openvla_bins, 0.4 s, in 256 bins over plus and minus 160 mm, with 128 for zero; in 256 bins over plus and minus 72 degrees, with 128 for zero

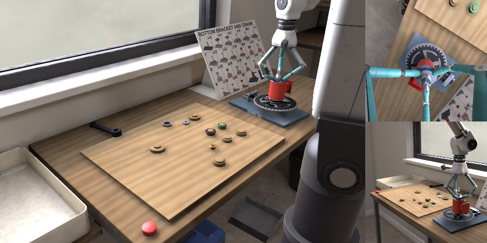R 353 -137 1170, 0 89 46, -69 -33 64, 32, tips 0 -22 166, 20 11 166, -20 12 167. Base. Camera 532, 0 -89 -46

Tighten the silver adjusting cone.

128 128 128 128 119 124 48 128 118 132 142 132 134 116 137 135 128 128 128
